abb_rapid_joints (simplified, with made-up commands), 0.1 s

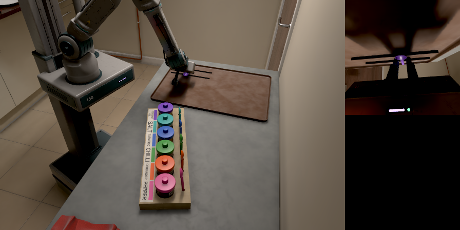R joints -17 40 13 119 75 42 31, 390 363 26, -24 72 -65, -95 -31 0, 18. Torso joints 505. Base. Camera 1032 -592 679, -47 61 -63, 80 60 -1
MoveAbsJ [-17.4,40.1,12.5,119.1,75.4,42.2,30.8], v10, fine, tool0;
g_MoveTo 17.7;
Set_torso [504.6];
Set_base [0.0,0.0,0.0];

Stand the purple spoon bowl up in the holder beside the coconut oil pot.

MoveAbsJ [-17.4,40.2,12.5,119.1,75.3,42.2,30.9], v10, fine, tool0;
g_MoveTo 0.3;
